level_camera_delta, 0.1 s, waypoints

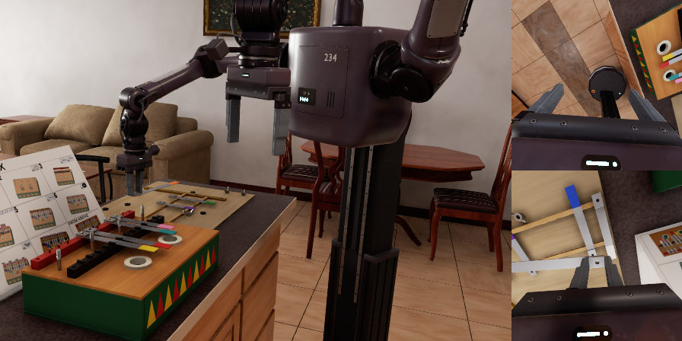R -357 428 1411, -1 100 0, -50 0 -86, 26. L 5 137 765, 0 100 0, -63 0 78, 110. Base. Camera 548, 1 24 97, 100 -5 0

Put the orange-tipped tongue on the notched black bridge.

R532489475500518499474 L500500500500500500500 B500500500
